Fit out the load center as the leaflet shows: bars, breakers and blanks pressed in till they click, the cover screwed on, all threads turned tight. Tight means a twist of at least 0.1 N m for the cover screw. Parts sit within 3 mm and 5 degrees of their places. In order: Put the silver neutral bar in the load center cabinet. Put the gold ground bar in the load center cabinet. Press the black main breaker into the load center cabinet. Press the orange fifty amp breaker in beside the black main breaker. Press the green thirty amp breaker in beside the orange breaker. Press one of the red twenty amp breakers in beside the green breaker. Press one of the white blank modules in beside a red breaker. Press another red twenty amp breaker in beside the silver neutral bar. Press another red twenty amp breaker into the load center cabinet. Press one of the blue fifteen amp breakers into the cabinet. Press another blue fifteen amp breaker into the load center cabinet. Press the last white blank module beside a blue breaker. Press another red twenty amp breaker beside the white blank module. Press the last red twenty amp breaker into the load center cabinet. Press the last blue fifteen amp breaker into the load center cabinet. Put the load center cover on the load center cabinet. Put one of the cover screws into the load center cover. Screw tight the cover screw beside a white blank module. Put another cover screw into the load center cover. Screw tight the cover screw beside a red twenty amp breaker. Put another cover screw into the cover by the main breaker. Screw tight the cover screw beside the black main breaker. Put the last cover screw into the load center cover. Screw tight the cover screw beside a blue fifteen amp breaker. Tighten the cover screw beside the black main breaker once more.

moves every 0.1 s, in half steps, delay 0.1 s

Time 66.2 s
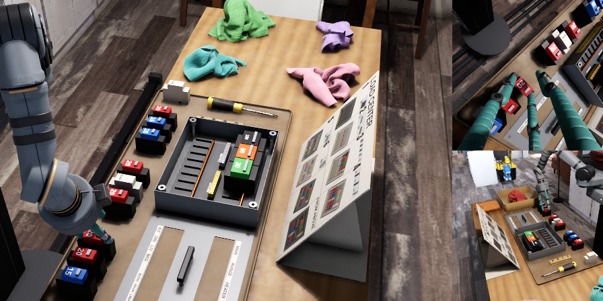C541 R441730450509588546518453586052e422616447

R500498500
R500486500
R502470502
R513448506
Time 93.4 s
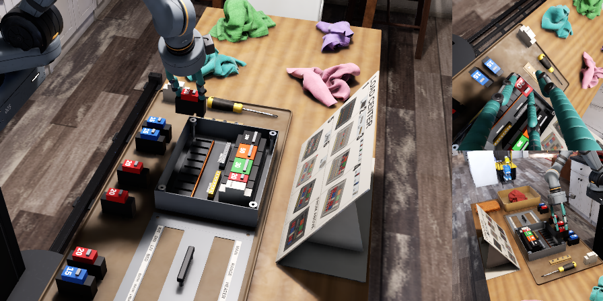C541 R488706546508589546519454587051e441599521

R535546475
R518558487
R506556497
R500548500
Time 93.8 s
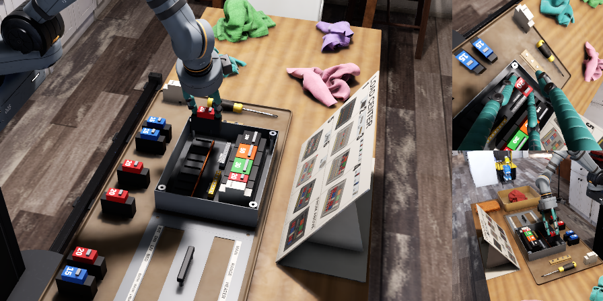C541 R497717540509588547519453586051e453609515

R498532500
R498518500
R498508500
R500502500
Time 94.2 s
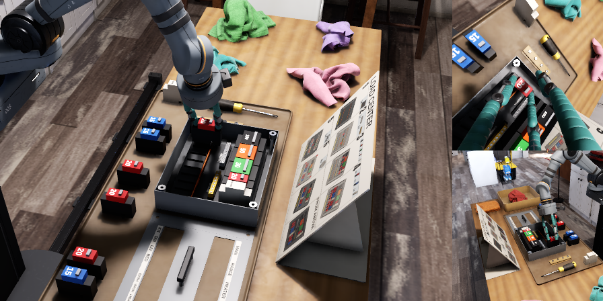C541 R497723540510588546519453586051e455611515

hold
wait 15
R500502500
R500504498500498498500
R500504498
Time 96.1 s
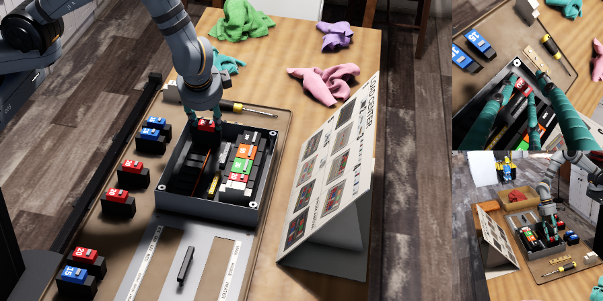C541 R497724540510588546518453586051e455612514

R498504500
R498506500
R500506500
R500504500
